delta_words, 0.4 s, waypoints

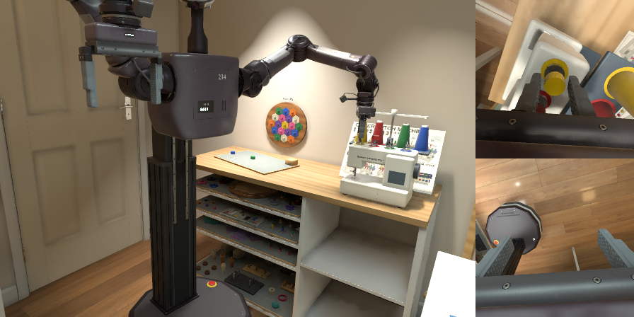R -199 50 593, 0 100 0, -71 0 -71, 110. L 525 233 1353, 0 100 0, 25 0 97, 34. Base. Camera 1251, 1 25 97, 100 -3 0

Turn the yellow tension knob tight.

R right 0 tipaway 0 L right 0 ccw 5 B500500500
